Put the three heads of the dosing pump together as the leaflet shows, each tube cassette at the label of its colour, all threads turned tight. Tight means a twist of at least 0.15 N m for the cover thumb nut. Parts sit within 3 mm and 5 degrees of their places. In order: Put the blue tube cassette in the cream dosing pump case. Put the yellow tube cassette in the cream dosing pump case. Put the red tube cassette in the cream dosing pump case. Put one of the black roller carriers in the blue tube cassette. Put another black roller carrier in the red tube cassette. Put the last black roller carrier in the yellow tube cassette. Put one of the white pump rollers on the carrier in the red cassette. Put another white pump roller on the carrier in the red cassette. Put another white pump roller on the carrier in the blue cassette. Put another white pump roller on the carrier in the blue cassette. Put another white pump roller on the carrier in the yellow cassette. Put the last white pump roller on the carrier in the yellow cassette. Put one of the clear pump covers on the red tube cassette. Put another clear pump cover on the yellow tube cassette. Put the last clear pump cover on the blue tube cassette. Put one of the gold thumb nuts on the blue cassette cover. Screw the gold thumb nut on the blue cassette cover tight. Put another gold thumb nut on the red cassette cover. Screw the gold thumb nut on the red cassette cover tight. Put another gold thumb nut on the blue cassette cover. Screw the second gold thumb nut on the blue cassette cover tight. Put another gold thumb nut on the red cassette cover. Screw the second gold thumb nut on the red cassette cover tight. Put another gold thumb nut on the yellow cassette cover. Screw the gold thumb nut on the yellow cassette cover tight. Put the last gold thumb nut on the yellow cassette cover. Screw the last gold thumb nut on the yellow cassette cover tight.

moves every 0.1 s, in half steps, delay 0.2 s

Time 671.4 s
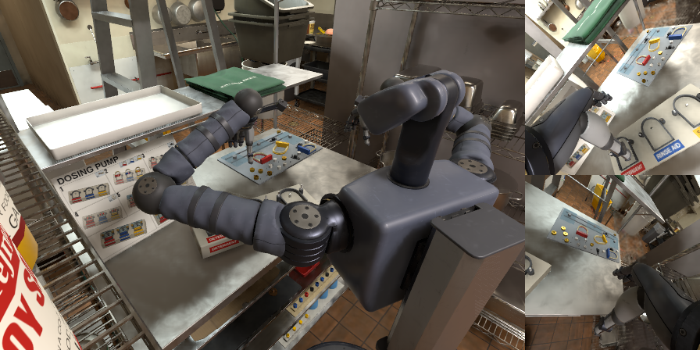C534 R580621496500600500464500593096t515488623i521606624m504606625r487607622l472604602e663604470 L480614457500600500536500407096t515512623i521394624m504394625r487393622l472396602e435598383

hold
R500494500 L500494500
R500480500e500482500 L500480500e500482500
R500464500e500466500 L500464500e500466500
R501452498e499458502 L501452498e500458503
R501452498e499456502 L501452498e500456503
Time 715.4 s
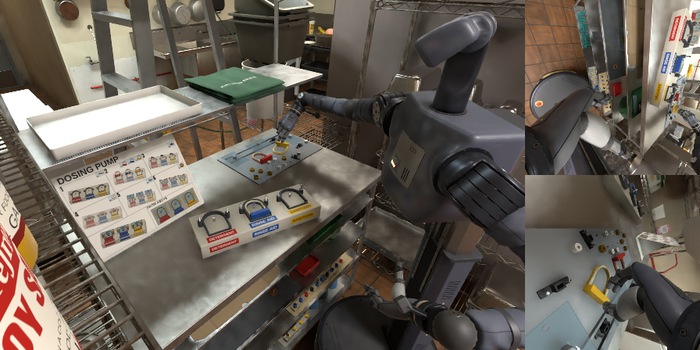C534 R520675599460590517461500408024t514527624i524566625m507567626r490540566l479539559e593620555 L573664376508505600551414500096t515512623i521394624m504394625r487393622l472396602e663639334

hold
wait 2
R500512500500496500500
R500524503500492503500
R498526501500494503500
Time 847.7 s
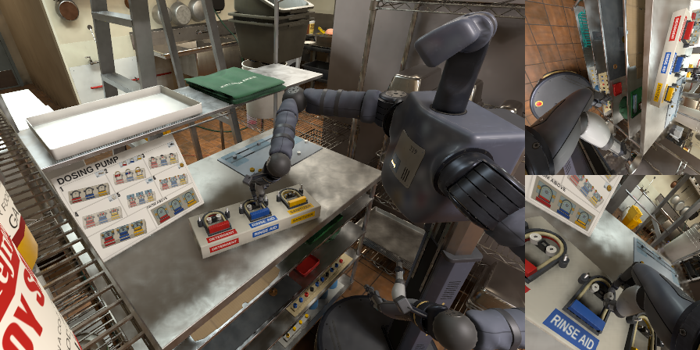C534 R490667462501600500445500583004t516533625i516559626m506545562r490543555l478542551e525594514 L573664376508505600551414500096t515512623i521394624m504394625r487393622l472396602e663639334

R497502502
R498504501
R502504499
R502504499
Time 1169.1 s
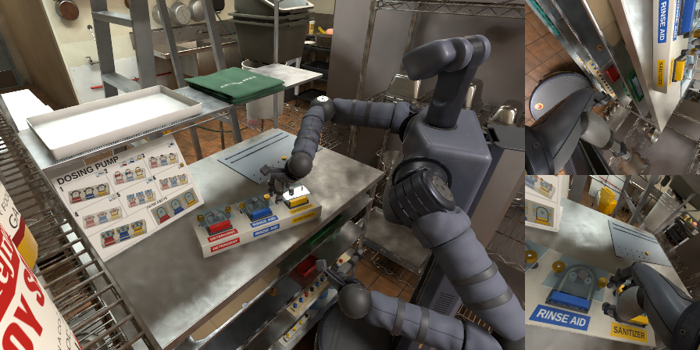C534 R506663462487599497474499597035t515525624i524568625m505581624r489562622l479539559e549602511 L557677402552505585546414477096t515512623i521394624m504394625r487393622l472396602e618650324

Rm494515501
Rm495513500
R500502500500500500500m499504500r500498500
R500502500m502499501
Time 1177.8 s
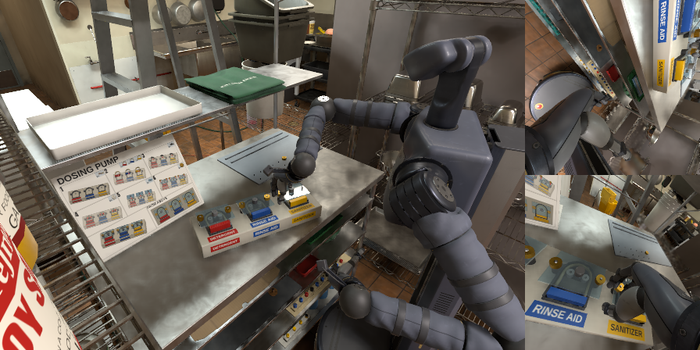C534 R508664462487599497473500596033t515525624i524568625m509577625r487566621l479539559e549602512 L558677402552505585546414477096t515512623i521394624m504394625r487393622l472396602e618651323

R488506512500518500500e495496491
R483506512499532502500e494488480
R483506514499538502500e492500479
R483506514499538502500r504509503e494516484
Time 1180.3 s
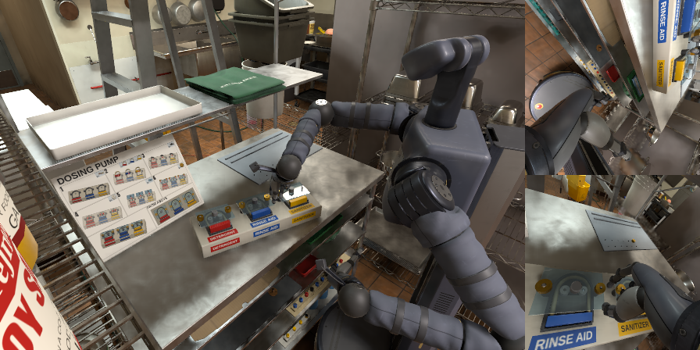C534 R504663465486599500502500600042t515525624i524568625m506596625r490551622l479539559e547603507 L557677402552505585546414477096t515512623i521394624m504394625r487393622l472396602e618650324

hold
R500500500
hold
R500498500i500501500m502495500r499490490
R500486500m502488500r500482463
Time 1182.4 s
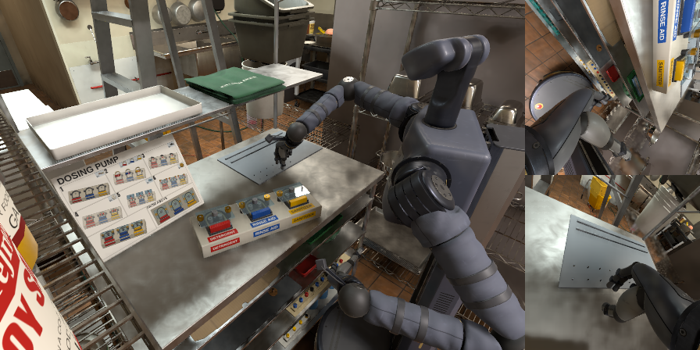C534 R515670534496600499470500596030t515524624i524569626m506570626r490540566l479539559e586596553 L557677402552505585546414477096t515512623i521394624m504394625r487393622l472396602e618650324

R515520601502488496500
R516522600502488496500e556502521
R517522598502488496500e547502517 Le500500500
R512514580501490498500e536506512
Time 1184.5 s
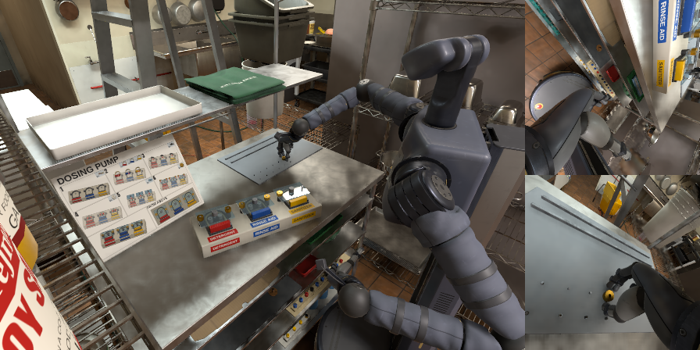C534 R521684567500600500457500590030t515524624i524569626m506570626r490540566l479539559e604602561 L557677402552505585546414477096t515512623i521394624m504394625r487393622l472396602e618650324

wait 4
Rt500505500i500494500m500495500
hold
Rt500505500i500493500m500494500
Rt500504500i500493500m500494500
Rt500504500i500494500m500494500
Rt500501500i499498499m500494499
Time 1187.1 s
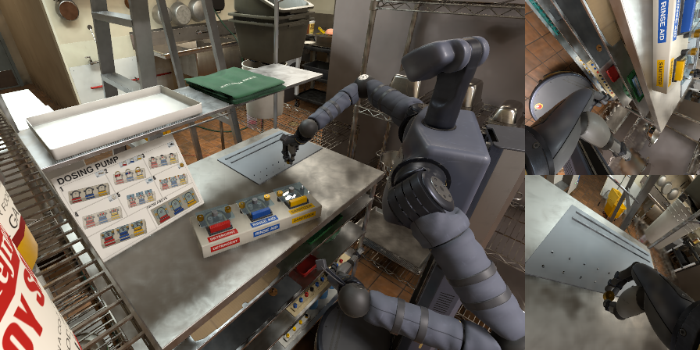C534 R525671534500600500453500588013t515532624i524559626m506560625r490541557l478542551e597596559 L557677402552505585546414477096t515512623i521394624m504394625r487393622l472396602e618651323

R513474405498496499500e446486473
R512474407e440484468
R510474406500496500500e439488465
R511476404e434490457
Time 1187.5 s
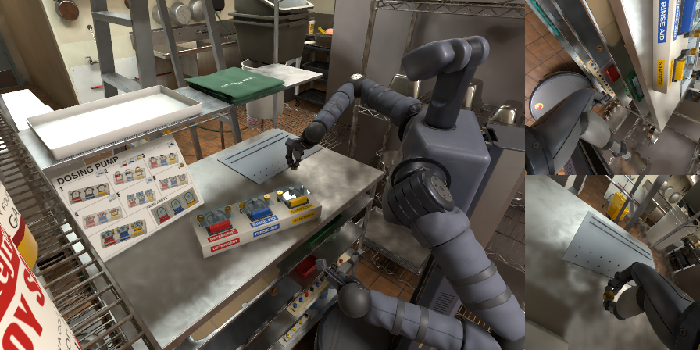C534 R528665513500600500451500587013t515531624i524559626m506560625r490542556l478542551e586594553 L557677402552505585546414477096t515512623i521394624m504394625r487393622l472396602e618650324

R511476404498496499500
R513478405498496499500e434488443
R512484415e439476441
R508490433500498500500e452472447
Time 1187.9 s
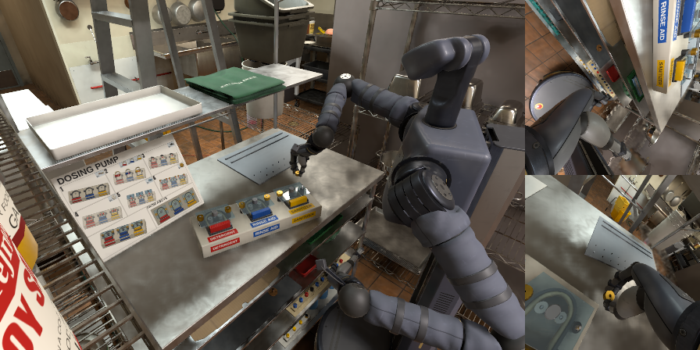C534 R530661495500600500449500586013t515531624i524559626m506560625r490542556l478542551e572592543 L557677402552505585546414477096t515512623i521394624m504394625r487393622l472396602e618650324

R506498459501498498500e470484464
R503500484
R501500498
hold
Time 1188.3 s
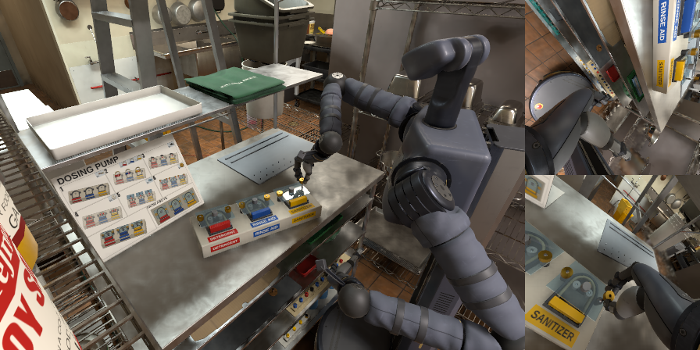C534 R532659482500600501448500585013t515531624i524559626m506560625r490542556l478542551e564588534 L557677402552505585546414477096t515512623i521394624m504394625r487393622l472396602e618651323

hold
hold
hold
hold
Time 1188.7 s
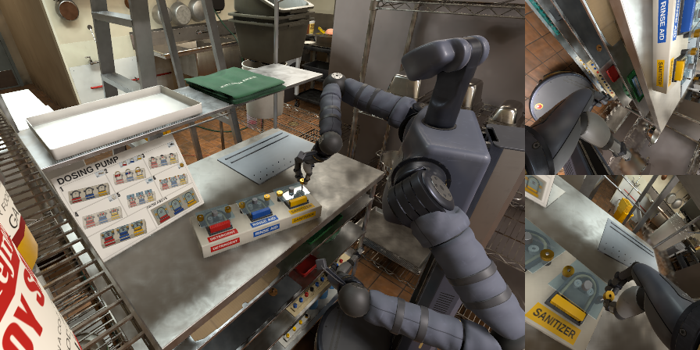C534 R532659482500600500448500585013t515531624i524559626m506560625r490542556l478542551e564588535 L557677402552505585546414477096t515512623i521394624m504394625r487393622l472396602e618651323

hold
R500504500497500501500
R501510498497500503500
R500512500
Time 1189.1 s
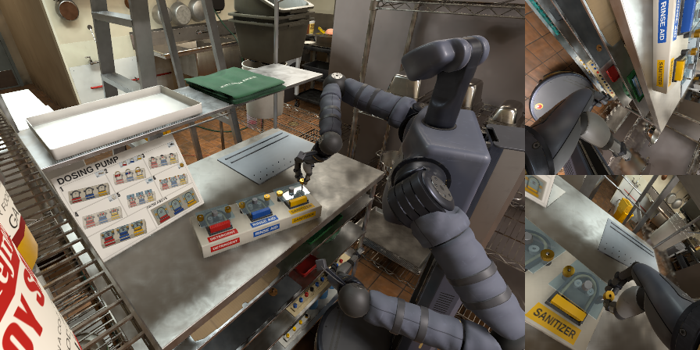C534 R532659482500600499448500585013t515531624i524559626m506560625r490542556l478542551e564588535 L557677402552505585546414477096t515512623i521394624m504394625r487393622l472396602e618651323

R500510500
R500510500
R500510500
hold
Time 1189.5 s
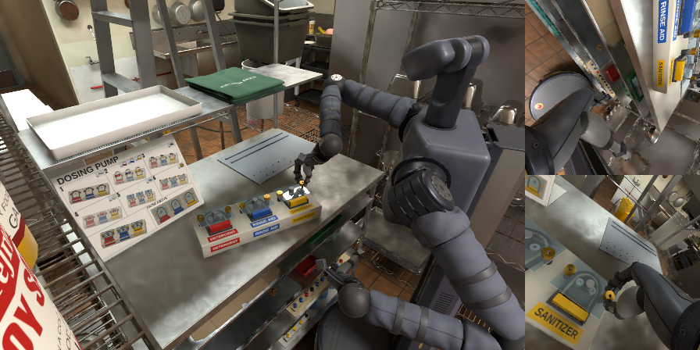C534 R532662482499600499448501585013t515531624i524559626m506560625r490542556l478542551e564590535 L557677402552505585546414477096t515512623i521394624m504394625r487393622l472396602e618651323

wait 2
R500502500t502509497i499494498m499496498r499501500
R500506500
R500506500
R500504500m500497499
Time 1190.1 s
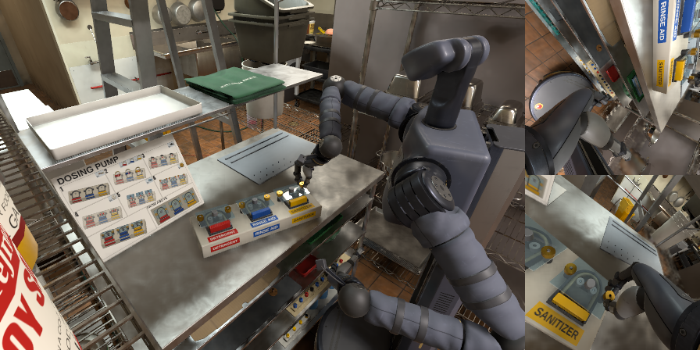C534 R532663482499600499448501585013t515531624i524559626m506560625r490543556l478542551e564591535 L557677402552505585546414477096t515512623i521394624m504394625r487393622l472396602e618651323

hold
hold
hold
R500500500t501505499i499497499m500498499
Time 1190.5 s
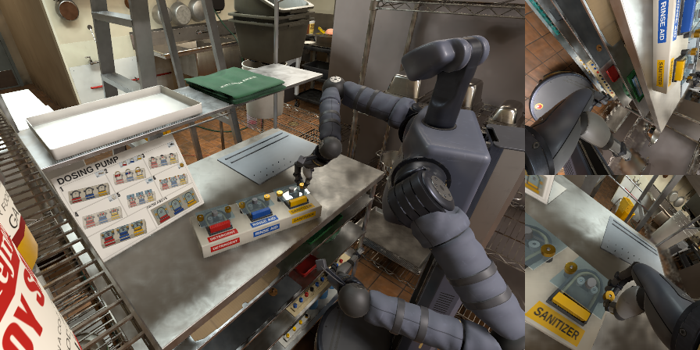C534 R532664482499600499448501585013t515531624i524559626m506560625r489543556l478542551e564591535 L557677402552505585546414477096t515512623i521394624m504394625r487393622l472396602e618651323

Rt500499500i500499500m500499500
Rt500498500i500501500m500502500
Rt500498500i500503500m500503500
Rt500497500i500504500m500504500
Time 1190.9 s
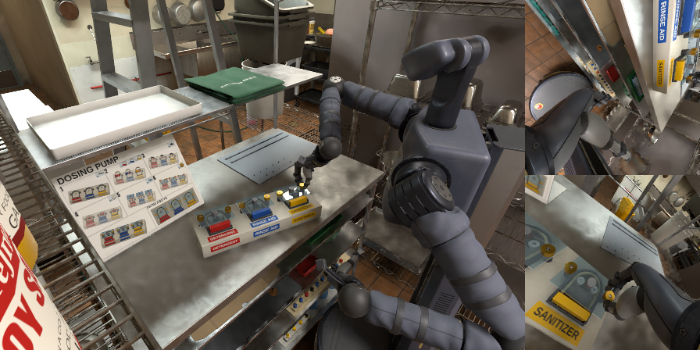C534 R532664482499600499448501585016t515529624i524559626m506560625r489543556l478542551e564591535 L557677402552505585546414477096t515512623i521394624m504394625r487393622l472396602e618651323

Rt500494500i500510500m500507500r500499502l500499501
Rt500496500i500508499r500500504l500499504
R500500500t500499500r500498506l500499503
Rr500499503l501499505
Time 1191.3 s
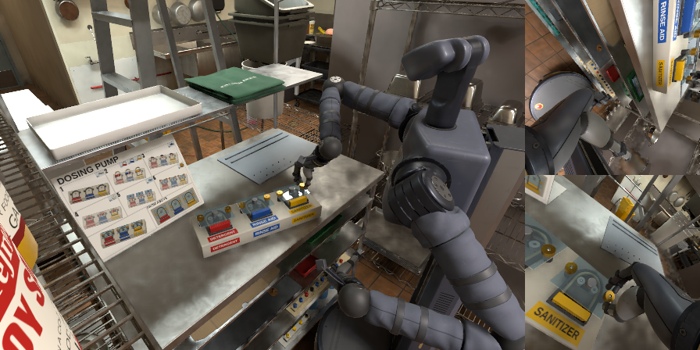C534 R532664482499600499448501585028t515524624i524568626m506567625r490542558l478541553e564591535 L557677402552505585546414477096t515512623i521394624m504394625r487393622l472396602e618651323

Ri499500500m501501500r500500502
R494502484r500500502l501499504
R483504459503500499500
R503504469r500500502
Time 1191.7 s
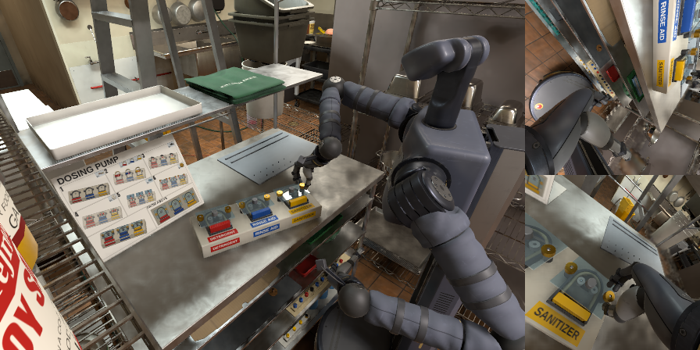C534 R531664480499600499448501585029t515525624i523569625m507569625r490541563l479539558e563592534 L557677402552505585546414477096t515512623i521394624m504394625r487393622l472396602e618651323

R548502511r500500502
R556502550m499495499e540492547
R523502565i500499500m498490498r500499501
R473498540i499495499m499496499r500499501
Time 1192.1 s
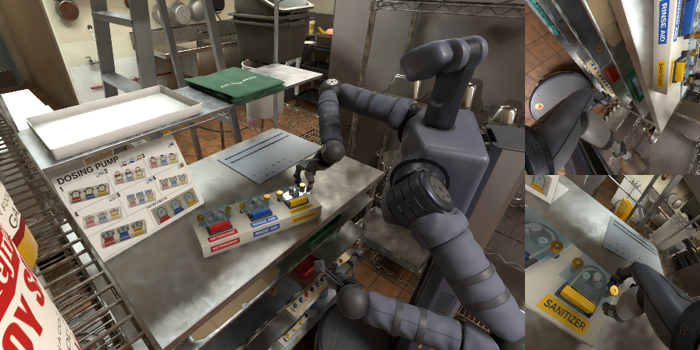C534 R536665484499600500448500585030t515525624i524571625m507570626r490541565l479539559e564592535 L557677402552505585546414477096t515512623i521394624m504394625r487393622l472396602e618651324

R428500489i500499500m500499500
R436500447m500501500
R481498432t510504500e456502447
R534500463500500500500t506505500e481500474
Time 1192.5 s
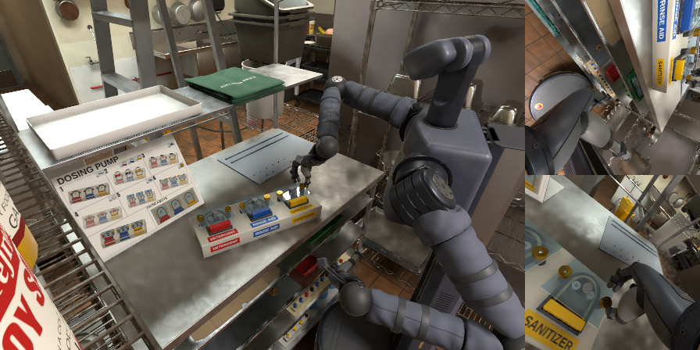C534 R526664480500600500448500585031t513523624i524569625m506568625r490540566l479539559e562592533 L557677402552505585546414477096t515512623i521394624m504394625r487393622l472396602e618651324

R575500514t501501500e516498518
R564500553
R523502565m498491498
R469500539i499495499
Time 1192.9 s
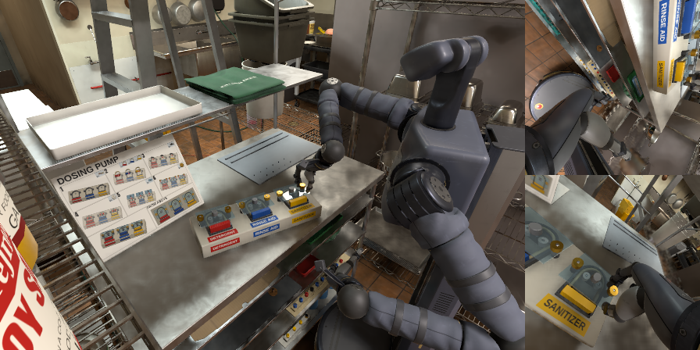C534 R537665484499600499447500585030t515525624i524571626m506570625r490540566l479539559e564591535 L557677402552505585546414477096t515512623i521394624m504394625r487393622l472396602e618650324

R427500486i500499500
R436500447m501500500
R480498434e455502444
R536500464t505505500e480498471
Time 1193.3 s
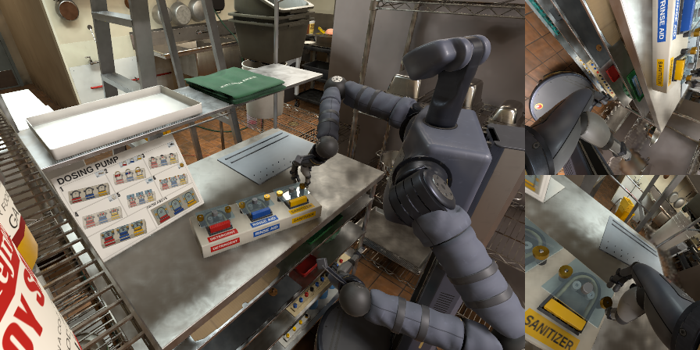C534 R527664482500600499447500585033t511521624i524569625m506568625r490540566l479539559e563592533 L558677402552505585546414477096t515512623i521394624m504394625r487393622l472396602e618651324

R575500514t501501500
R564500551
R521502565m498491498
R467500538i499495499
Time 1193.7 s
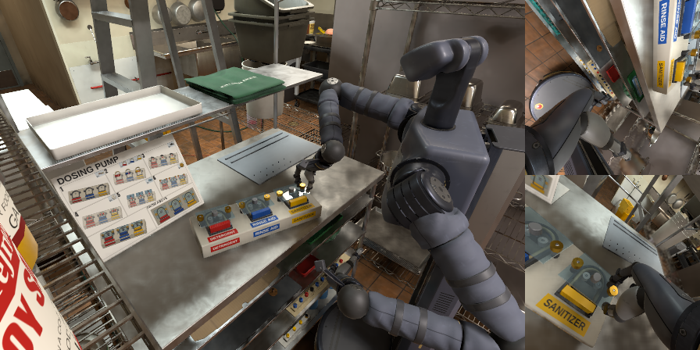C534 R537665484499600499447500585030t515525624i524571626m507570625r490540566l479539559e564592535 L557677402552505585546414477096t515512623i521394624m504394625r487393622l472396602e618651323

R427500486m499500500
R438500448e453500448
R482498434t509505500e455500444
R534500463e481502478
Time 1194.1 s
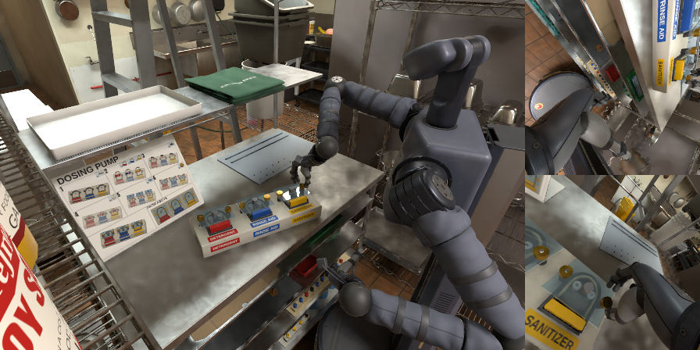C534 R527664482500600499447500585033t512521625i524569625m506569625r490540566l479539559e562591533 L558677402552505585546414477096t515512623i521394624m504394625r487393622l472396602e618650324

R575500514e517502521
R564498551m500499500e540496547
R521500565m499491498e548494553
R467500538e522494523
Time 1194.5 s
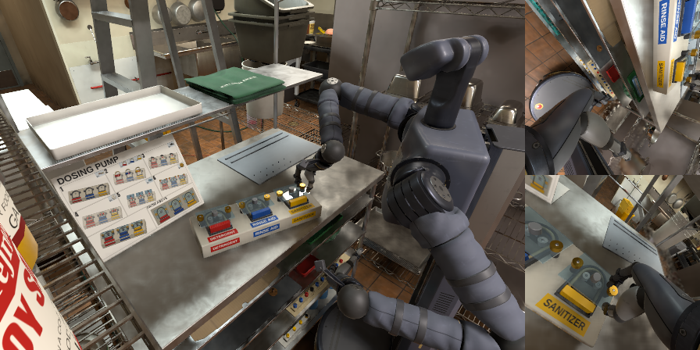C534 R537664484499600499447500585030t515525624i524571626m506570626r490540566l479539559e564591535 L557677402552505585546414477096t515512623i521394624m504394625r487393622l472396602e618651324

R427500486m500499500e480500477
R438500448e455502449
R482498434m500501500
R534500463
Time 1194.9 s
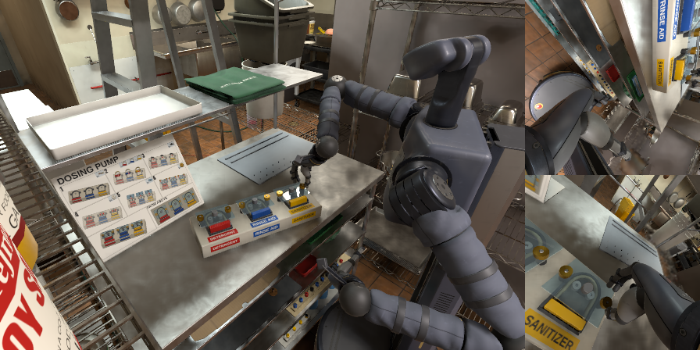C534 R527664482500600499447500585032t512521624i524569625m506568625r490540566l479539559e562591533 L558677402552505585546414477096t515512623i521394624m504394625r487393622l472396602e618651323

R575500514
R564500553m500499500
R521502565m499491498
R468500536e519490520
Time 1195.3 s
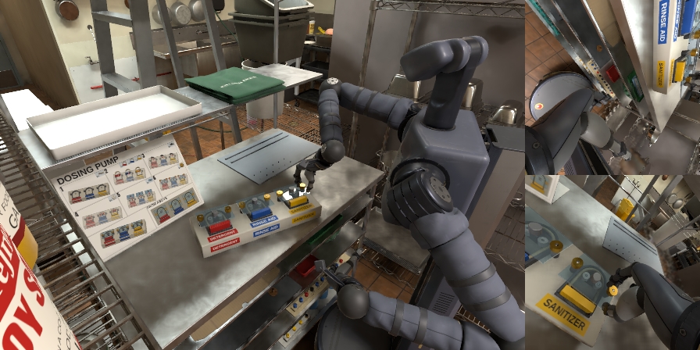C534 R537665484500600499447500585030t515525624i524571626m506570626r490540566l479539559e564592535 L557677402552505585546414477096t515512623i521394624m504394625r487393622l472396602e618651323

R427500486m500499500
R437500449
R482498434
R535500461
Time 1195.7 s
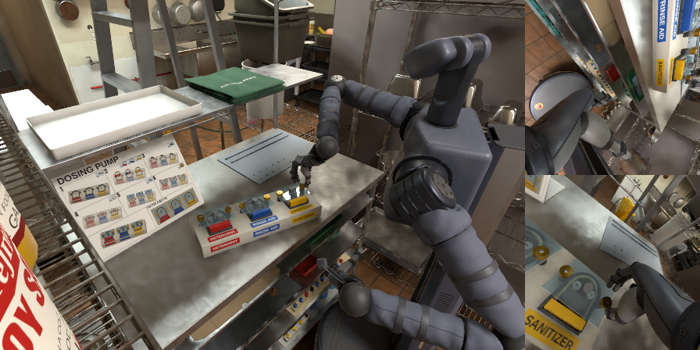C534 R526664480500600500448500585030t514523624i524569625m506569625r490540566l479539559e562591533 L557677402552505585546414477096t515512623i521394624m504394625r487393622l472396602e618650324

R575500514e517498521
R564500553e541490545
R521502565
R488500550i498495499
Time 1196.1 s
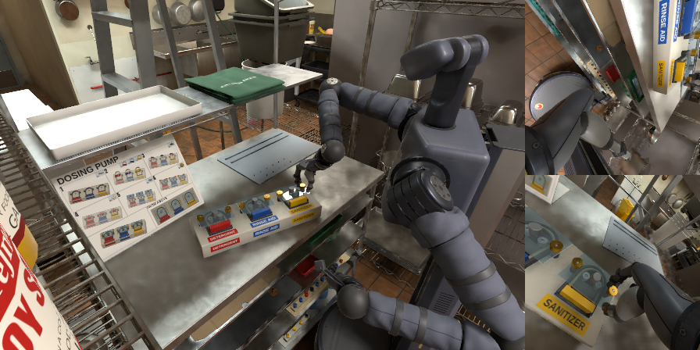C534 R536664482499600500447500585032t515525624i525573626m507571626r490540566l479539559e564591535 L557677402552505585546414477096t515512623i521394624m504394625r487393622l472396602e618651324

R486500522
hold
hold
Ri501501500
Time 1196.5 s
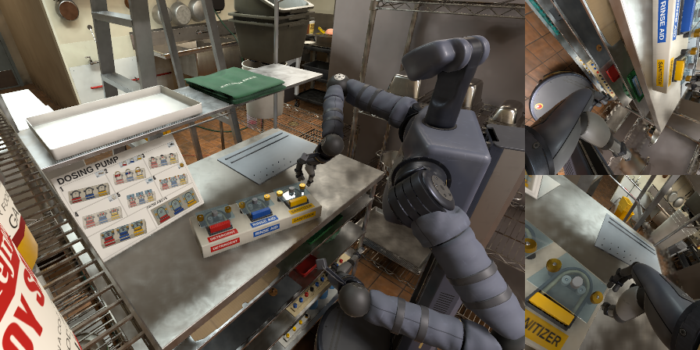C534 R534665489500600499448500585028t515525624i523568625m506569625r490540566l479539559e569590540 L557677402552505585546414477096t515512623i521394624m504394625r487393622l472396602e618651323

R481498489
R441500464
R443500446
R482498434t510504501e457504450
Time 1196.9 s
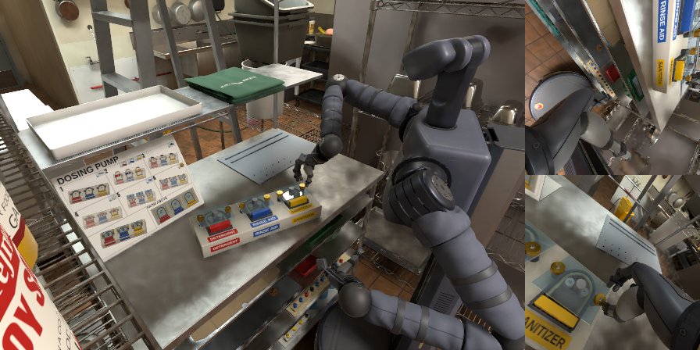C534 R530665486500600500447500585033t506521624i524569625m506569625r490540566l479539559e565591536 L558677403552505585546414477096t515512623i521394624m504394625r487393622l472396602e618651323

R533502460t505505500e478500470
R573502514t501501500
R564500553
R523500565t499500500
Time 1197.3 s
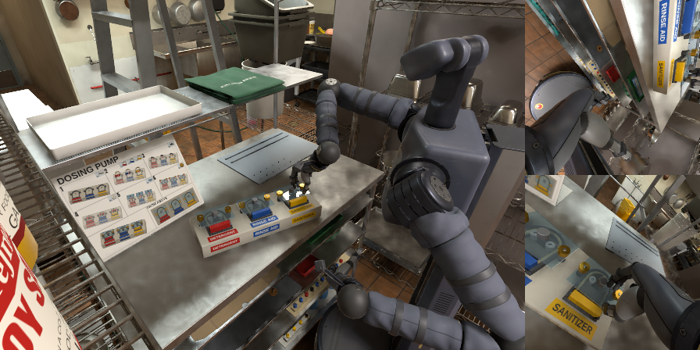C534 R533664478499600500447499585033t516525624i524570625m508577627r490540566l479539559e561591532 L556677402552505585546414477096t515512623i521394624m504394625r487393622l472396602e618650324

R469500539i498494500
R427500486i499498500
R436500449e454500446
R480498434t509504500
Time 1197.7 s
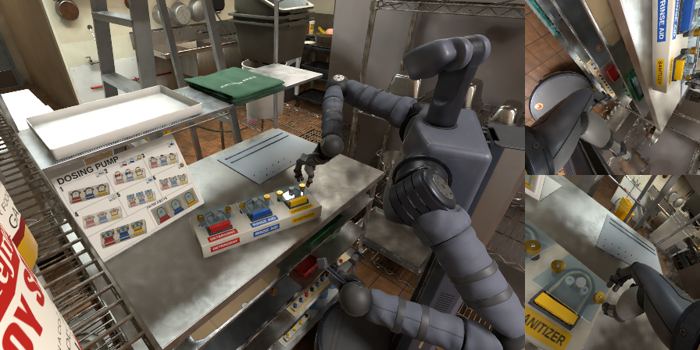C534 R530665486500600500447501585032t506521624i524568625m506569625r490540566l479539559e565591536 L558677403552505585546414477096t515512623i521394624m504394625r487393622l472396602e618650324

R535500461t505505500i500501500
R575500514t501501500
R564500553
R523502565e547490550
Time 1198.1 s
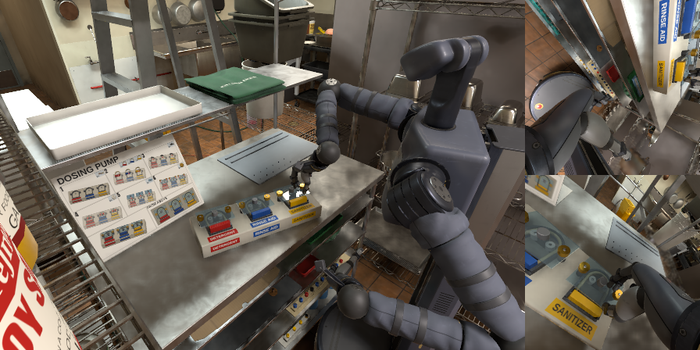C534 R533664478499600500447499585033t515525624i524569625m508577627r490540566l479539559e561592532 L557677402552505585546414477096t515512623i521394624m504394625r487393622l472396602e618651324

R468500536i499495499e521488521
R427498486i500499500e480498477
R436498449e455502449
R482498434t509505500
